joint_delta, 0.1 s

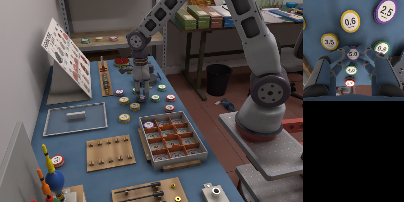R joints 33 24 115 0 42 62, 727 -260 29, 0 1 -100, -9 -100 -1, 16, tips 19 -15 146, 18 17 146, -18 16 147, -18 -17 147. Torso joints 262. Camera 903 634 583, -20 -82 -54, -97 24 0

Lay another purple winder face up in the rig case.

R496473497500529504485t500502499i500494498m500494498r500506498
